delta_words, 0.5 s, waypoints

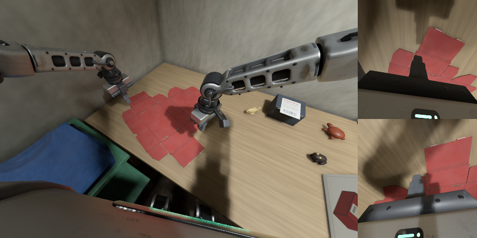R 96 416 280, 0 100 0, -76 0 -65, 0. L -263 425 453, 8 100 2, 64 -7 76, 0. Base. Head 10 52. Camera 478, 0 79 62, 100 0 0

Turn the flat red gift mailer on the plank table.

R left 10 down 13 away 2 cw 1 L left 22 down 4 near 6 tipnear 1 cw 9 tipleft 5 B500500500 E503500
